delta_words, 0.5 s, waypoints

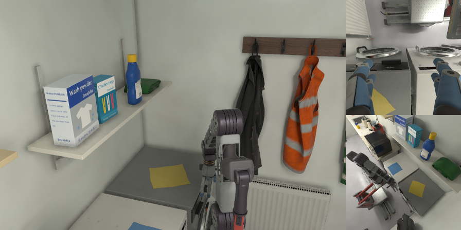R 173 1015 1404, 0 100 0, -35 0 -94, 126, tips 18 -74 147, 18 74 147, -18 74 147, -18 -74 147. Base. Camera 2003, -1 38 92, 100 2 0

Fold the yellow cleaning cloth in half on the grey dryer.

R left 8 down 5 away 19 tipaway 1 cw 8 close 8t500508500i500492500m500492500r500508500
